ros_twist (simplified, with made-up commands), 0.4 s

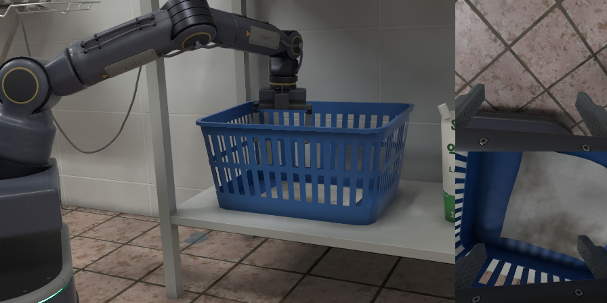R 146 -760 380, 2 6 -100, -41 -91 -6, 110. L 442 -48 307, 0 0 -100, 0 -100 0, 110. Camera -1184 -254 689, 94 -26 -23, -28 -96 -6

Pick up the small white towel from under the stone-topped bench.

right_twist: {linear: {x: 0.004, y: -0.068, z: -0.125}, angular: {x: -0.05, y: 0.15, z: 0.00}}
right_gripper: {position: 0.110}
left_twist: {linear: {x: 0.000, y: 0.000, z: 0.000}, angular: {x: 0.00, y: 0.00, z: 0.00}}
left_gripper: {position: 0.110}
